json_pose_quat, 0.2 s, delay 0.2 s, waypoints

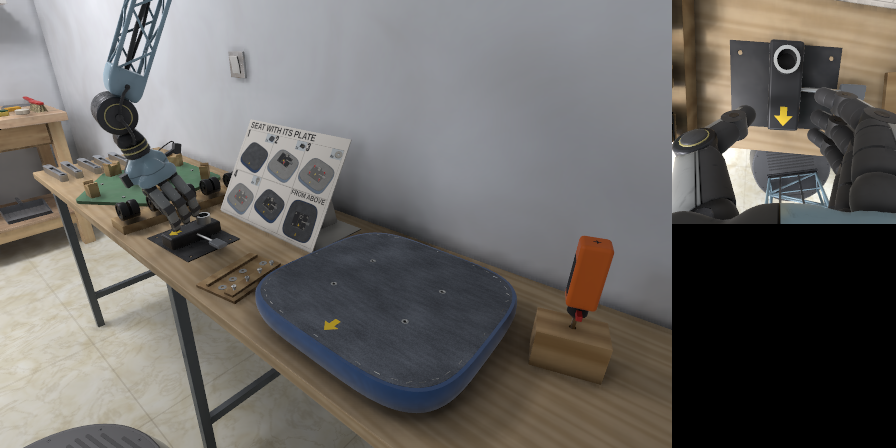R 494 4 875, 31 -6 -95, -17 -99 0, 72, tips 0 -49 176, 30 46 178, 0 46 178, -30 46 178. Base. Camera -132 -847 1288, 78 46 -43, 50 -87 -2
{"arm": {"position": [0.494, 0.004, 0.875], "rotation": [0.016, 0.984, -0.085, 0.157], "gripper": 0.072, "thumb": [0.000, -0.049, 0.176], "index": [0.030, 0.046, 0.178], "middle": [0.000, 0.046, 0.178], "ring": [-0.030, 0.046, 0.178]}, "base": [0.000, 0.000, 0.000]}

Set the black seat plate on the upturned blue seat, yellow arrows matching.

{"arm": {"position": [0.498, 0.002, 0.865], "rotation": [0.017, 0.984, -0.087, 0.156], "thumb": [0.000, -0.048, 0.176], "index": [0.030, 0.047, 0.178], "middle": [0.000, 0.047, 0.178], "ring": [-0.030, 0.047, 0.178]}}
